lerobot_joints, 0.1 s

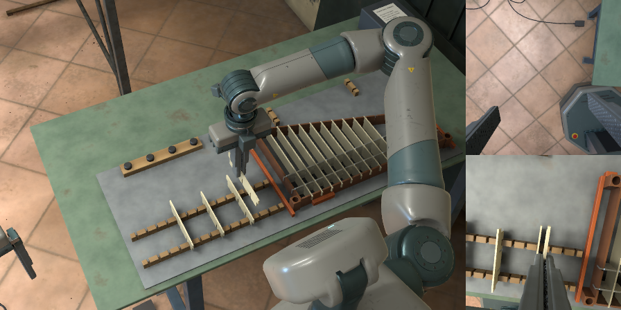R joints 112 44 -108 119 -78 80 83, 524 -209 113, 0 1 -100, -21 -98 -1, 2. L joints 129 61 -109 112 -68 97 -130, 505 365 238, 0 0 -100, 0 -100 0, 128. Torso joints 631. Base. Camera -139 324 1257, 49 -38 -79, -61 -79 0
{"right_j1.pos": 111.9, "right_j2.pos": 44.4, "right_j3.pos": -107.7, "right_j4.pos": 118.6, "right_j5.pos": -77.6, "right_j6.pos": 80.3, "right_j7.pos": 82.8, "right_grip.pos": 1, "left_j1.pos": 128.6, "left_j2.pos": 60.7, "left_j3.pos": -109.4, "left_j4.pos": 111.9, "left_j5.pos": -67.5, "left_j6.pos": 96.9, "left_j7.pos": -130.5, "left_grip.pos": 100, "t1.pos": 630.8, "forward.pos": 0.0, "left.pos": 0.0, "turn_left.pos": 0.0}

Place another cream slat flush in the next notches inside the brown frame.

{"right_j1.pos": 114.1, "right_j2.pos": 54.4, "right_j3.pos": -109.8, "right_j4.pos": 121.2, "right_j5.pos": -78.2, "right_j6.pos": 82.8, "right_j7.pos": 75.6, "right_grip.pos": 0, "left_j1.pos": 128.7, "left_j2.pos": 60.6, "left_j3.pos": -109.4, "left_j4.pos": 111.9, "left_j5.pos": -67.5, "left_j6.pos": 96.9, "left_j7.pos": -130.4, "left_grip.pos": 100, "t1.pos": 630.3, "forward.pos": 0.1, "left.pos": 0.0, "turn_left.pos": 0.0}
